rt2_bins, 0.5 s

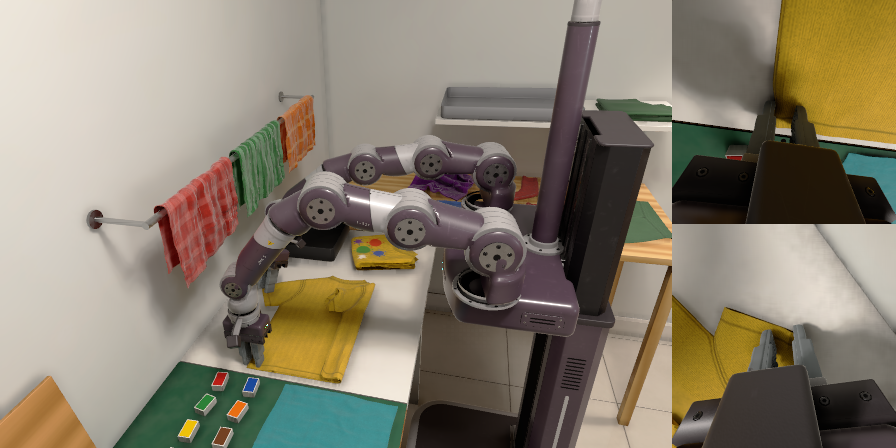R 642 -7 778, 17 29 -94, 86 -51 0, 22. L 560 263 774, -1 0 -100, -100 1 1, 21. Base. Camera 114 988 1565, 26 -84 -48, -96 -27 -5

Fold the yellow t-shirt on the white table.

0 128 128 128 129 128 128 234 128 127 128 128 128 128 231 128 128 128
